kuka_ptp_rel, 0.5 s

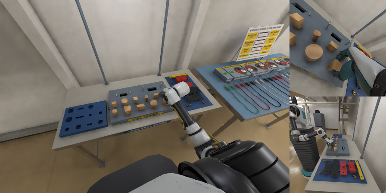R joints 5 26 107 18 -76 15, 464 -367 60, -4 0 -100, 99 -14 -4, 28, tips 15 24 124, 24 66 126, 6 67 125, -10 43 55, -22 42 51. Torso joints 448. Base. Head -23 49. Camera 64 -35 672, 61 -25 -75, -39 -92 0

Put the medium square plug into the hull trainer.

PTP_REL {A1 0.01, A2 -0.20, A3 -0.14, A4 -0.15, A5 0.11, A6 -0.10}
GRIP(51.0)
SET_thumb({thumb_x -0.9, thumb_y -32.2, thumb_z 4.1})
SET_index({index_x 1.4, index_y 25.2, index_z 2.1})
SET_middle({middle_x 0.2, middle_y 22.1, middle_z 2.2})
SET_ring({ring_x 0.1, ring_y -2.2, ring_z 4.3})
SET_little({little_x -0.5, little_y -1.0, little_z 3.6})
